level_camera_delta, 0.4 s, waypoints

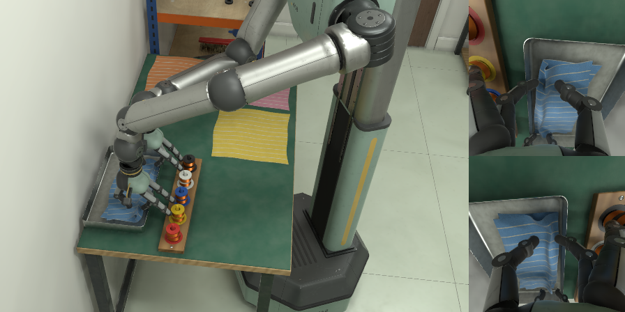R -211 1249 1196, 0 100 1, 100 1 -10, 25, tips 0 -22 145, 23 93 137, 0 20 147, -23 100 131. L -232 1249 1022, 0 100 0, -99 0 11, 25, tips 0 22 145, 23 -100 132, 0 -21 147, -23 -102 129. Base. Camera 1294, 3 71 70, 100 -4 0

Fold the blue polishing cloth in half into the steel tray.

R507460500500500500502t500499500i500516486m500501500r500502498 L506461501500500500501t500501500i500497497m500499500r500499499 B500500500
